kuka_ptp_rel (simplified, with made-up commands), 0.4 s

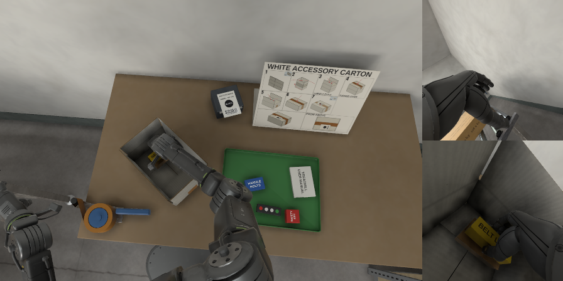R joints 22 18 -37 66 24 -49 7, 517 -152 67, -16 -6 -98, 93 32 -18, 25, tips 13 21 104, 18 59 105, 3 59 105, -10 58 102, -23 57 92. L joints -7 13 -13 124 -38 -60 47, 498 252 325, 52 24 -82, -74 -35 -57, 70, tips 12 2 105, 17 -80 105, 3 -81 105, -11 -81 102, -23 -81 89. Torso joints 924. Base. Camera 163 -210 1066, 29 -14 -95, -45 -89 0

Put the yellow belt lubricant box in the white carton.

R: GRIP(25.7)
R: SET_thumb({thumb_x -0.5, thumb_y -34.9, thumb_z 15.2})
R: SET_index({index_x 0.8, index_y 20.4, index_z 6.8})
R: SET_middle({middle_x -0.4, middle_y 10.0, middle_z 3.1})
R: SET_ring({ring_x 0.0, ring_y 6.2, ring_z 1.1})
R: SET_little({little_x -0.6, little_y 3.4, little_z 0.5})
L: GRIP(69.5)
